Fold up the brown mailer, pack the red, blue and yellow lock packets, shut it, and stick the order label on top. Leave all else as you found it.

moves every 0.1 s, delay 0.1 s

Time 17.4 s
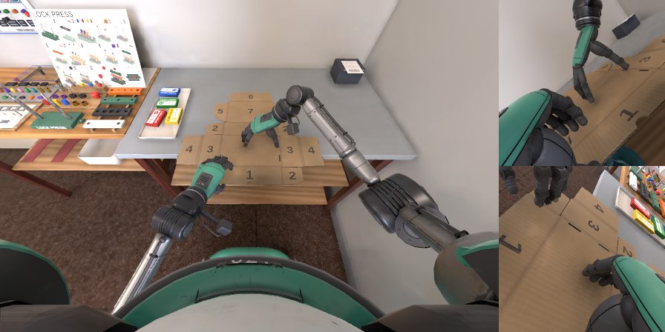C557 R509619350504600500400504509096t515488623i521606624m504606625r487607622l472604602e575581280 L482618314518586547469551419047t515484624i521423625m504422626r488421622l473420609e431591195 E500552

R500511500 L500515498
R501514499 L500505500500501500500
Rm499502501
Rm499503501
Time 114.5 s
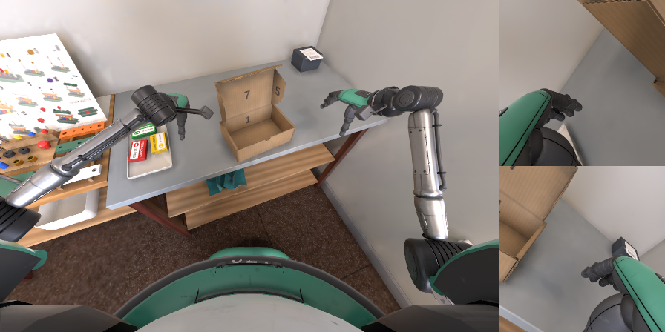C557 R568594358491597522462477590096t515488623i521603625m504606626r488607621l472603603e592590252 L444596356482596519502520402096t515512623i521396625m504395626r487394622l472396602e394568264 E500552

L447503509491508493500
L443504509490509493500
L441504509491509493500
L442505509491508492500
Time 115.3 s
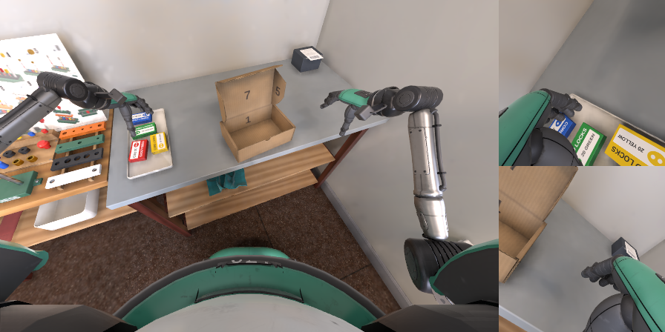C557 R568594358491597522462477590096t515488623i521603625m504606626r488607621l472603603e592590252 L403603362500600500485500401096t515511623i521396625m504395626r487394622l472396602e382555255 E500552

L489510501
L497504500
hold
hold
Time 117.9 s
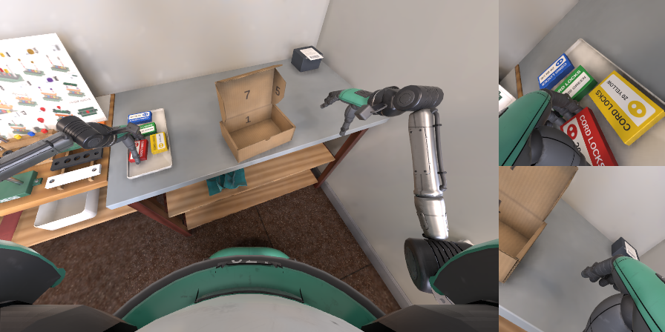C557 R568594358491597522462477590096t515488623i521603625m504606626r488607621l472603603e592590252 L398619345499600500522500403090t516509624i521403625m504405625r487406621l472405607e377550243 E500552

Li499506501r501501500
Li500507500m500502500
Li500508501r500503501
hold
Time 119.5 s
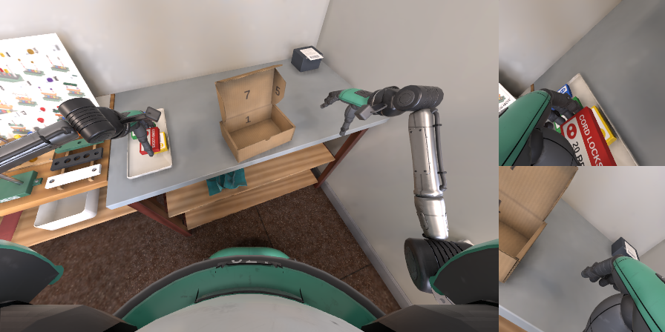C557 R568594358491597522462477590096t515488623i521603625m504606626r488607621l472603603e592590252 L429597336496599512527513405087t514506625i521405625m504403625r487404621l472407608e379554246 E500552

L564495481506498502500e531546527
L564495483507498502500e539547530
L564496485506497502500e547546532
L564497493505497501500e555539536
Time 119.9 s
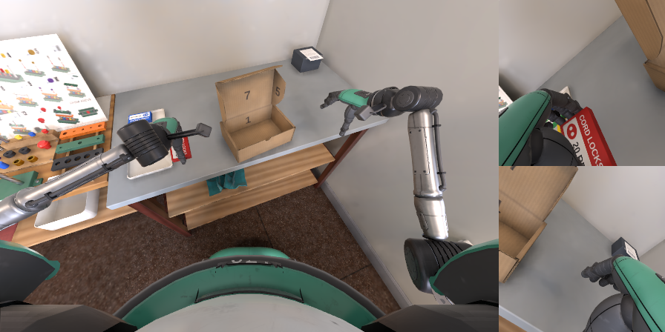C557 R568594358491597522462477590096t515488623i521603625m504606626r488607621l472603603e592590253 L451596330493598520530522407087t514506625i521405625m504404626r487404621l472407608e389568255 E500552

L564497503504498501500
L562498515502498501500
L560498524
L559499529500499500500e560502532
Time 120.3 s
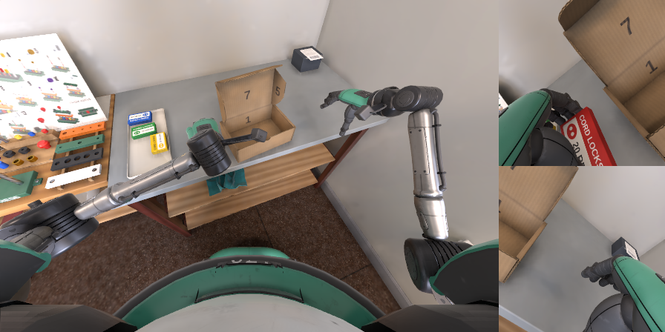C557 R568594358491597522462477590096t515488623i521603625m504606626r488607621l472603603e592590252 L480595333490596526534528410087t514506625i521405625m504404626r487404621l472407608e420582273 E500552

L558499530500499499500e558495529
L557499532500498499500e558491524
L554500533499498499500e557488519
L545503538495497497500e553483516
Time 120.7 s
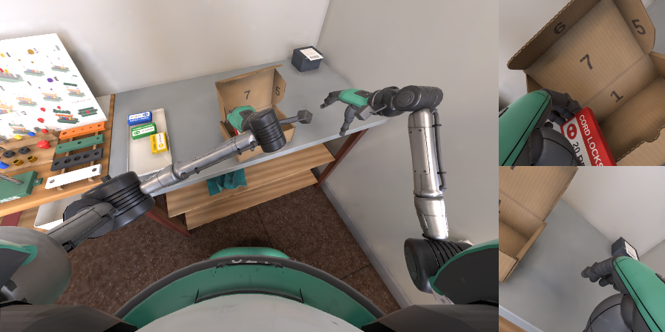C557 R568594358491597522462477590096t515488623i521603625m504606626r488607621l472603603e592590252 L504595346489596525536527411087t514506625i521405625m504404626r487404621l472407608e445579284 E500552

L535507544490495494500e546475518
L524511547486493492500e538464522
L517515545485493492500e531458522
L509523531489495493500e518468515
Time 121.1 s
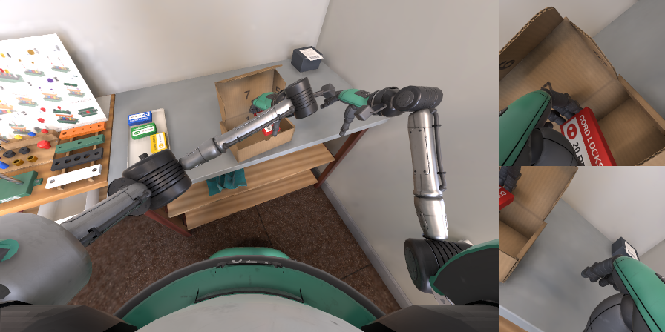C557 R568594358491597522462477590096t515488623i521603625m504606626r488607621l472603603e592590252 L517597361493599512543514411087t514506625i521405625m504404626r487404621l472407608e458570290 E500552

L502531516494498495500e506484507
L498533506e498496503
L497529502499500498500e497499502
L498524501e499499501
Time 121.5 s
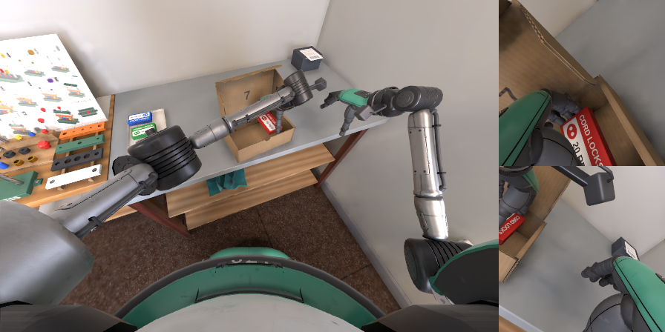C557 R568594358491597522462477590096t515488623i521603625m504606626r488607621l472603603e592590252 L519609369499600501548501412087t514506625i521405625m504404626r487404621l472407608e464561294 E500552

L499520501e500498501
L500518500t501491502m500501500e501497501
L500517499e502498501
L500510500e501498501
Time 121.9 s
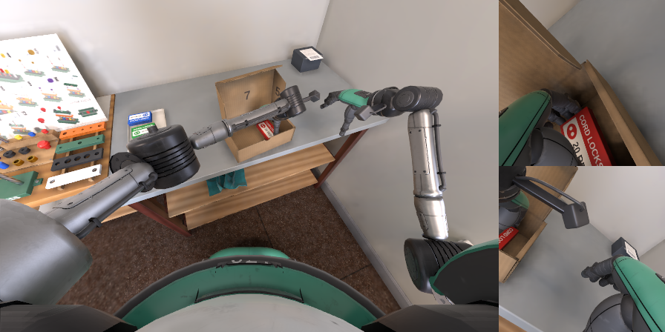C557 R568594358491597522462477590096t515488623i521603625m504606626r488607621l472603603e592590252 L519618369500600500548500412087t514506625i521405625m504404626r487404621l472407608e464560294 E500552

L500504500
hold
hold
L500500500t500493502i500506501
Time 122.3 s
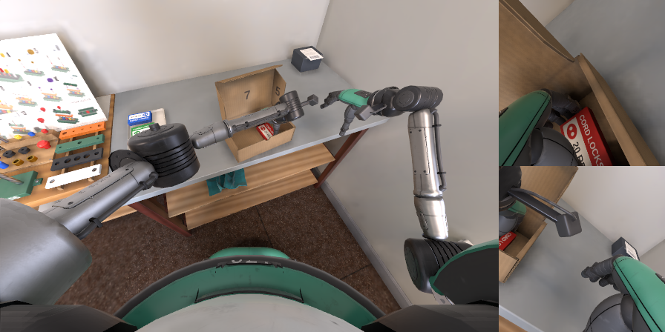C557 R568594358491597522462477590096t515488623i521603625m504606626r488607621l472603603e592590252 L519621369500600500548500412087t515506625i521405625m504403626r487404621l472407608e464560295 E500552

L500502500t500498500i500502500m500501500r500501500
Lt500501500i500499500m500499500r500499500
L500499499i500498500m500498500r500498500l500499499e498496502
L499488499t500501500i500498500m500497500r500497500l500498499e494488507
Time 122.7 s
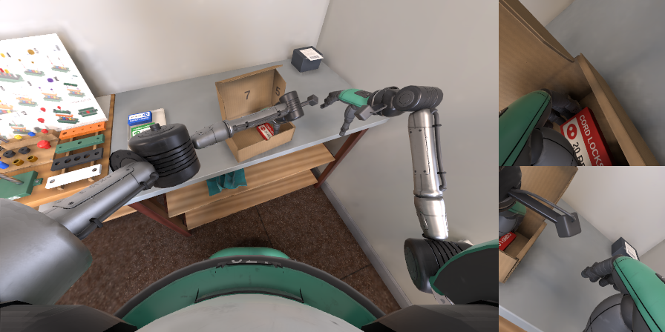C557 R568594358491597522462477590096t515488623i521603625m504606626r488607621l472603603e592590253 L519621369500600500548500412089t515508624i521404625m504404625r487404621l472407608e464560295 E500552

L499474500t500501499i500498500m500497500r500497500l500497499e491480511
L500463500501500500500i500497500m500496500r500497500l499495498e491479511
L500459497502500501500t500501500i500496500m500496500r500495500l500492497e490478511
L498459489505501503500i500496500l500492496e483478511
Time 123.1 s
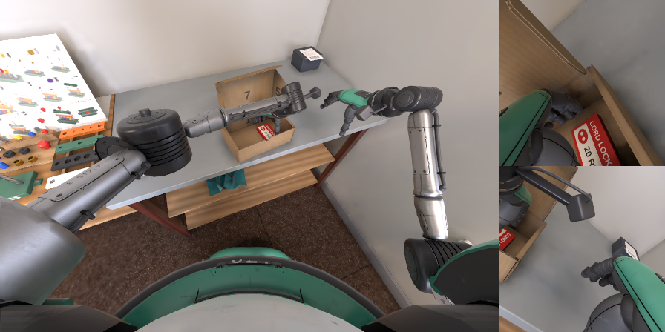C557 R568594358491597522462477590096t515488623i521603625m504606626r488607621l472603603e592590252 L519612369500600501548501412093t515509624i521401625m504400626r487400621l472405607e461553298 E500552

L494463480508503505500e475483509
L486473465513506507500e464491506
L478483452516508508500e457497503
L465492450513507506500e450500499
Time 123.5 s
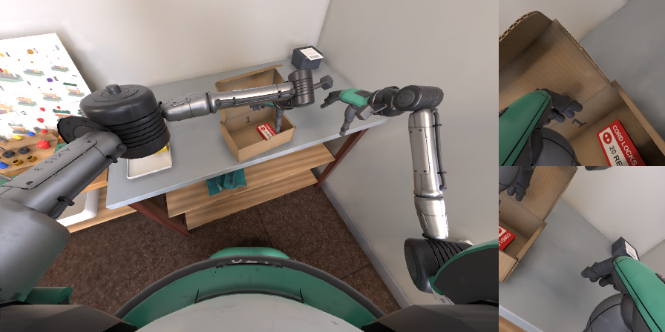C557 R568594358491597522462477590096t515488623i521603625m504606626r488607621l472603603e592590252 L516597361494599513543514411096t515510624i522397625m504397626r487397621l472398603e451546301 E500552

L454496456507505503500e445500495
L446498463e441499490
L442500466499502501500e440498485
L441501468499502501500e439496479
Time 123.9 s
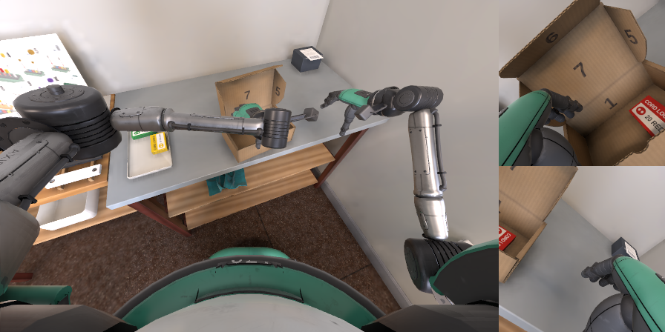C557 R568594358491597522462477590096t515488623i521603625m504606626r488607621l472603603e592590252 L499594343490596527535528411096t515509624i521397625m504397626r487397621l472397603e429546300 E500552

L440501470e439493473
L438501479499501500500e439490465
L436501491498502500500e438489455
L437502509496501499500e445488452
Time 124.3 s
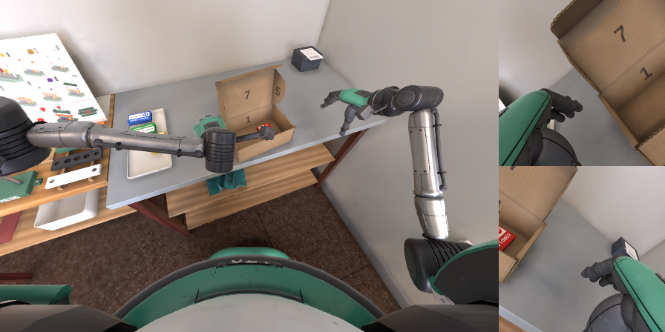C557 R568594358491597522462477590096t515488623i521603625m504606626r488607621l472603603e592590252 L475595332491596526533528410096t515509624i522397625m504397626r487397621l472397603e404543289 E500552

L440502524494501499500
L444503536494500499500
L446502540495500498500
L447502541495501498500
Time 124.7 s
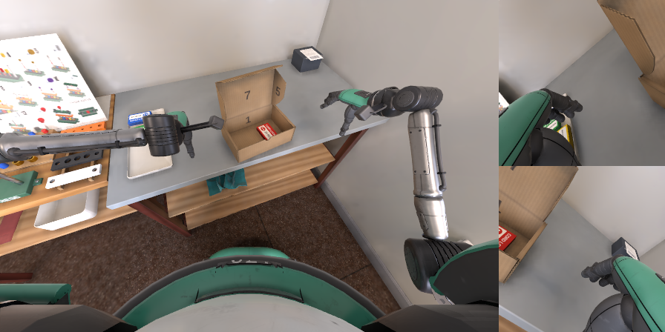C557 R568594358491597522462477590096t515488623i521603625m504606626r488607621l472603603e592590252 L448596341493598519532520407096t515509624i521397625m504397626r487397621l472397603e384538268 E500552

L447501541495501498500
L447502542495501498500
L447502542495500499500e500495501
L447502542495500499500e503496506
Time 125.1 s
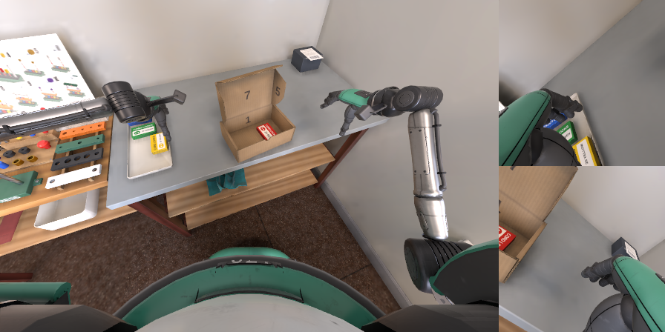C557 R568594358491597522462477590096t515488623i521603625m504606626r488607621l472603603e592590253 L429597355496599512531513406096t515509624i521397625m504397626r487397621l472397603e381536264 E500552

L448502542495501499500e506497511
L448503541496501498500e510499518
L448504541496500498500
L450504540496500499500
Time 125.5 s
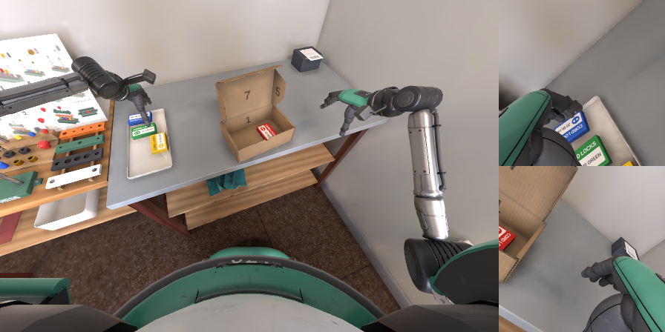C557 R568594358491597522462477590096t515488623i521603625m504606626r488607621l472603603e592590252 L404598374499600504530505405096t515509624i521397625m504397626r487397621l472397603e385535271 E500552

L454507537496501499500
L464510530
L475511521
L488508511
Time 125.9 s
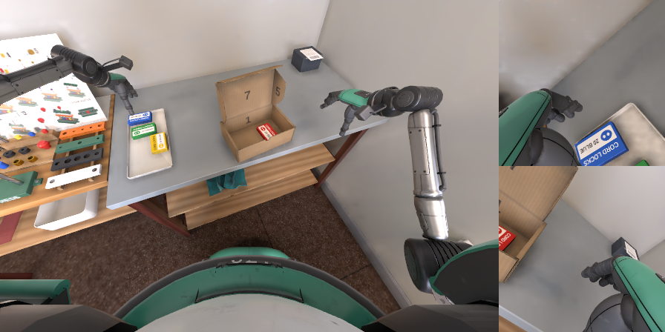C557 R568594358491597522462477590096t515488623i521603625m504606626r488607621l472603603e592590252 L387600386501600500530500405096t515509624i521397625m504397626r487396621l472397603e392537279 E500552

L497503504
hold
hold
hold
